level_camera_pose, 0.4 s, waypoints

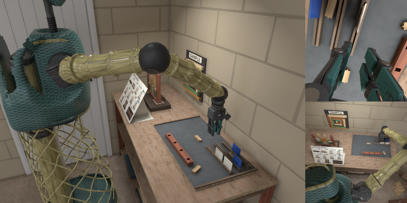R 334 697 1019, -1 100 1, -95 0 -32, 26. Base. Camera 1670, -1 44 90, 100 2 0
R584674505499600501405500468026 B500500500

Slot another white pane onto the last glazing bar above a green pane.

R590687490500600500405500468026
